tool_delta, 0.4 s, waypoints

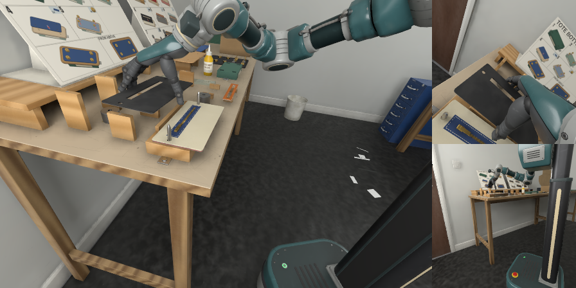R -126 187 444, -10 99 2, -99 -10 13, 96, tips 7 -12 122, 23 121 117, 3 111 121, -14 109 119, -28 112 96. Base. Camera 1075, 5 57 82, 100 -8 0

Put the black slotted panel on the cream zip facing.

R497488497501500500500t499509502i500500500m500495501r500495501l499502497 B500500500
